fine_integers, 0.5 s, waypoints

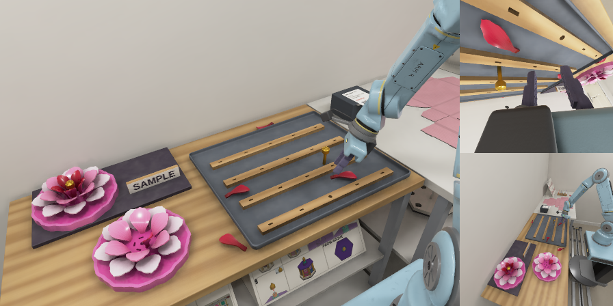R 456 -129 83, 19 41 -89, -70 69 17, 36. Base. Camera -27 386 615, 74 -32 -59, -45 -89 -8
45621,-12920,8255,-10126,25702,4616,3559,0,0,0

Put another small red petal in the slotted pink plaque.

45024,-20789,6208,-9819,23190,5240,3559,-1,-16,-2
